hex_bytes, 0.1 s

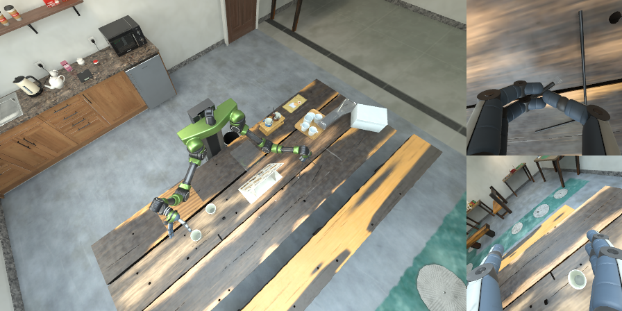R -425 1319 133, 37 51 -78, -91 37 -19, 126, tips 0 -75 146, 12 74 147, -12 74 147. L 591 1782 843, -1 100 -7, 93 3 36, 0, tips 0 6 129, 12 -10 131, -12 -4 129. Base. Camera 1850, -6 89 46, 100 6 0

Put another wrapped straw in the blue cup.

8008008008008008000008008008008008008008008008007DB7C277E8BE6BE6D7FFF800800800800800800800800800800800800
